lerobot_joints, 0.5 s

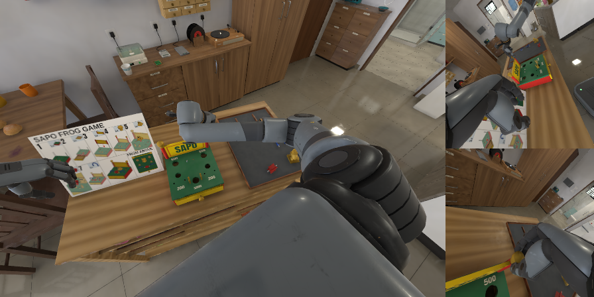R joints 36 49 -54 107 24 -102 114, 568 -242 1053, 1 1 -100, 51 -86 -1, 21, tips 16 25 124, 25 63 125, 6 63 124, -13 42 57. L joints 31 75 -27 110 109 -71 -48, 515 256 1157, -2 0 -100, -17 98 0, 35, tips 17 -21 123, 26 -72 125, 6 -73 124, -15 -73 121. Torso joints 852. Base. Head -33 54. Camera 112 -39 1597, 49 -32 -81, -55 -84 0
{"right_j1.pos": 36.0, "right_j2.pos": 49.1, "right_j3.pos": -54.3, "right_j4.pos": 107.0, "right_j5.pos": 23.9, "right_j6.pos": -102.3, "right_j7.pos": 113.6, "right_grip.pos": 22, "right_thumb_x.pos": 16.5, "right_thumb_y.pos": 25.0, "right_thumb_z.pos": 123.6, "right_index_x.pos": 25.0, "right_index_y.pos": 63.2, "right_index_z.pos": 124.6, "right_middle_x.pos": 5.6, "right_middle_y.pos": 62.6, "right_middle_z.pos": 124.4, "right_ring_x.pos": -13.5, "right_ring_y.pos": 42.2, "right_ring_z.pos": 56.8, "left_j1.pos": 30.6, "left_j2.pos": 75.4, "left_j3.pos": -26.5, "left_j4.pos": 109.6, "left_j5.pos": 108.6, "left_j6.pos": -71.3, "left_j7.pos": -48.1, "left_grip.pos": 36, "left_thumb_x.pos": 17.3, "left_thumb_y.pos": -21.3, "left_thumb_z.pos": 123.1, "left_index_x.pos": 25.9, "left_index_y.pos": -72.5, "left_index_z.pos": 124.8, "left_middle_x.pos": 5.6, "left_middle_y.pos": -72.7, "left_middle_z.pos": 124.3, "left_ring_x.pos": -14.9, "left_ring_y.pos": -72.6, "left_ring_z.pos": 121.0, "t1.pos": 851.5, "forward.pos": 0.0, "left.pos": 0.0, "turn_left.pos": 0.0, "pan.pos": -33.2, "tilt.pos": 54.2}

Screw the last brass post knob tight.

{"right_j1.pos": 36.6, "right_j2.pos": 46.5, "right_j3.pos": -53.9, "right_j4.pos": 104.8, "right_j5.pos": 23.7, "right_j6.pos": -106.1, "right_j7.pos": 117.2, "right_grip.pos": 7, "right_thumb_x.pos": 17.0, "right_thumb_y.pos": 30.5, "right_thumb_z.pos": 122.1, "right_index_x.pos": 25.0, "right_index_y.pos": 59.7, "right_index_z.pos": 123.6, "right_middle_x.pos": 5.6, "right_middle_y.pos": 59.6, "right_middle_z.pos": 123.4, "right_ring_x.pos": -13.4, "right_ring_y.pos": 42.7, "right_ring_z.pos": 56.8, "left_j1.pos": 30.6, "left_j2.pos": 75.3, "left_j3.pos": -26.5, "left_j4.pos": 109.5, "left_j5.pos": 108.7, "left_j6.pos": -71.3, "left_j7.pos": -48.2, "left_grip.pos": 36, "left_thumb_x.pos": 17.4, "left_thumb_y.pos": -21.1, "left_thumb_z.pos": 123.1, "left_index_x.pos": 25.9, "left_index_y.pos": -72.0, "left_index_z.pos": 124.8, "left_middle_x.pos": 5.6, "left_middle_y.pos": -73.0, "left_middle_z.pos": 124.3, "left_ring_x.pos": -14.9, "left_ring_y.pos": -72.3, "left_ring_z.pos": 121.2, "t1.pos": 851.5, "forward.pos": 0.1, "left.pos": 0.0, "turn_left.pos": 0.0, "pan.pos": -33.1, "tilt.pos": 54.1}
